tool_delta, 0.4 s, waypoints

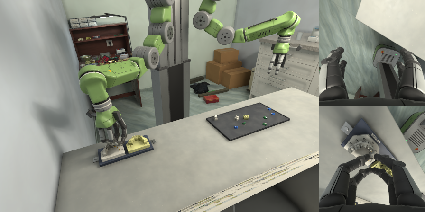R -192 444 514, 14 99 -4, 35 -1 93, 6, tips 18 -11 146, 18 12 146, -18 6 144, -18 -5 144. L 660 382 1009, 0 100 0, -66 0 -75, 126, tips 18 74 147, 18 -74 147, -18 -74 147, -18 74 147. Base. Camera 504, -4 50 86, 100 7 0

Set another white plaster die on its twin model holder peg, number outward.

R503500510500500500494t500511495i500484493m500491495r500509495 L500500500 B500500500
